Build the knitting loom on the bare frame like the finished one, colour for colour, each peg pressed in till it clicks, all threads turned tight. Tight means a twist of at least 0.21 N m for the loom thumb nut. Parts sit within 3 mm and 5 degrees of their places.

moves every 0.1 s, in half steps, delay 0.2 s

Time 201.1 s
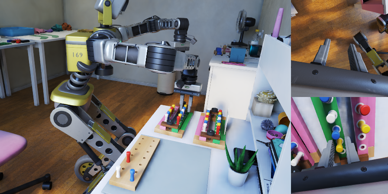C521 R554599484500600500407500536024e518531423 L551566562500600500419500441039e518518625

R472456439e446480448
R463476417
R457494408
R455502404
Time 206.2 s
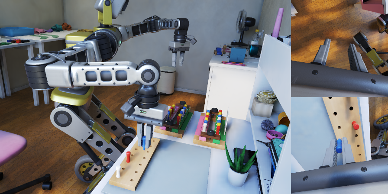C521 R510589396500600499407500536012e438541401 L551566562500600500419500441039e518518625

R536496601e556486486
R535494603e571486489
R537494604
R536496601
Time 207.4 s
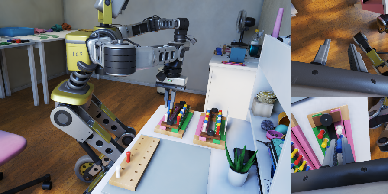C521 R533586463500600500406500535012e492528404 L551566562500600500419500441039e518517625

R531510588
R524526571
R514536539
R505536513
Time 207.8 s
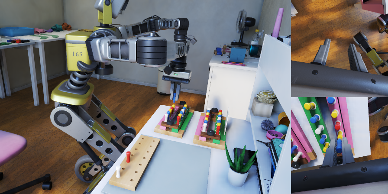C521 R541586484500600500407500536012e513525418 L551566562500600500419500441039e518517625

R500522500
hold
hold
R500500500
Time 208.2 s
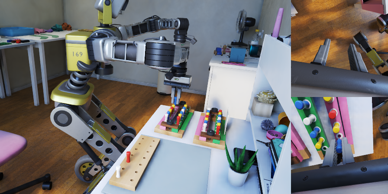C521 R543593489500600500407500536012e517528422 L551566562500600500419500442039e518517625

R500502500
R500510500
R501518498
R501520498
R500520500
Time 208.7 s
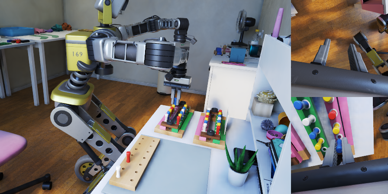C521 R543595489500600500407500536012e517528422 L551566562500600500419500441039e518517625

R500518500
R500514500
hold
hold
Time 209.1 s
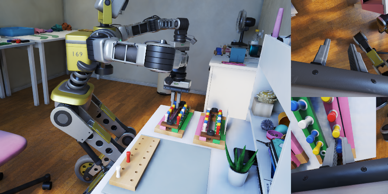C521 R543598489500600500406500535012e518530422 L551566562500600500419500441039e518517625

hold
R501514498
R500522497
R500524497
R500526497
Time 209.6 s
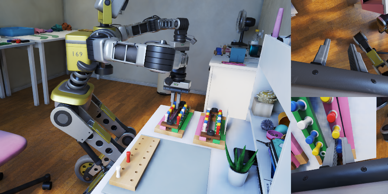C521 R543599489500600500406500535012e518530422 L551566562500600500419500441039e518517625

R500520497
R500518497
R500510497e502496504
R500502500
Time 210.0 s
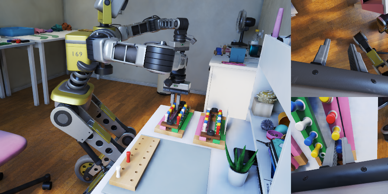C521 R543600489501600500406501535012e518531422 L551566562500600500419500441039e518517625

R500500500
hold
hold
hold
R500498500500500500512
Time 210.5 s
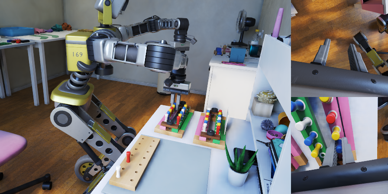C521 R543600489500600500407500535012e518530423 L551566562500600500419500441039e518518625

hold
hold
hold
R501496498
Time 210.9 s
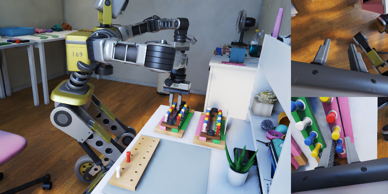C521 R543600489500600500406500535024e518530423 L551566562500600500419500441039e518517625

R500476497
R496454492
R482450463
R468458431
R457478411
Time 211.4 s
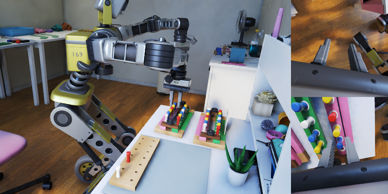C521 R542595488500600500407500535024e517528421 L551566562500600500419500441039e518517625

R455494404
R454502402
R454504402
R454504402
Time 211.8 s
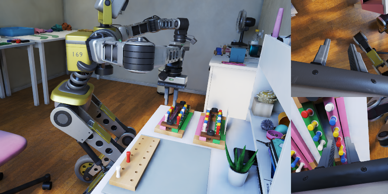C521 R534589470501600501407500535024e499528407 L551566562500600500419500441039e518518625

R454504402
R454504402
R454502399
R454502399e388526506
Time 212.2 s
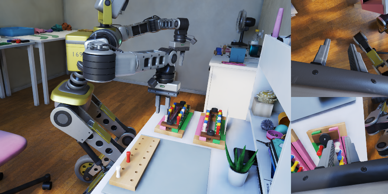C521 R524590449501600501406500535024e472533398 L551566562500600500419500441039e518518625

R454502402e399532514
R454504402e407528520
R454504402
R454502402
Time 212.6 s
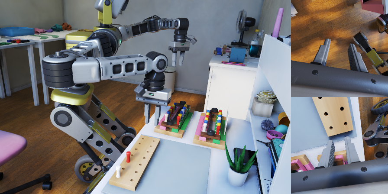C521 R514590428500600501407500536024e447539399 L551566562500600500419500441039e518517625

R456502403
R457504408e456510520
R462504419e470508515
R473514444e480506511
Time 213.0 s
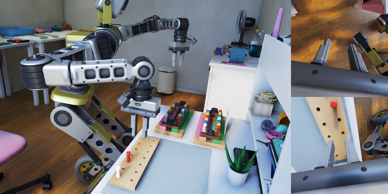C521 R504591406500600501407500536024e431542404 L551566562500600500419500441039e518517625

R486520471
R496516488
hold
hold
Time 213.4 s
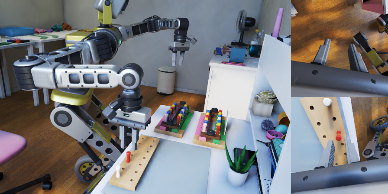C521 R497593394500600501406500535024e426543407 L551566562500600500419500441039e518517625

hold
R500512500
R500526500
R500532500
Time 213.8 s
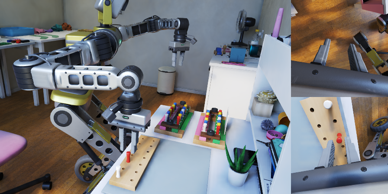C521 R497594393500600500406500535024e426543407 L551566562500600500419500441039e518517625

R502532501
R502528501
R500520500
hold
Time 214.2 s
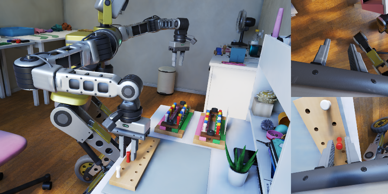C521 R497601393500600500406500535024e427543407 L551566562500600500419500441039e518517625

R500502500
R500500500500500500477
hold
hold
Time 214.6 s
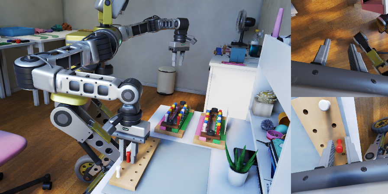C521 R497603393500600500406500535024e427543406 L551566562500600500419500441039e518517625

hold
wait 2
R500474500e499506502
R504448505e503504500
R518440530e515500493
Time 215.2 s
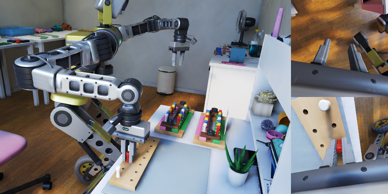C521 R497603393500600500406500535012e427543406 L551566562500600500419500441039e518517625

R534446559
R548464581
R553484591
R555494595
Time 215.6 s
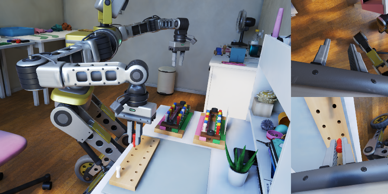C521 R503590402500600500407500535012e429543405 L551566562500600500419500441039e518517625

R557496596e579488475
R557496596e591484479
R558494595e599480484
R556494594
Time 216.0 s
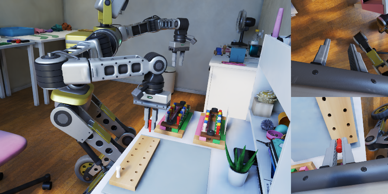C521 R515589422500600500406500535012e444539399 L551566562500600500419500441039e518517625

R558494595
R557496596
R557494596
R556494594
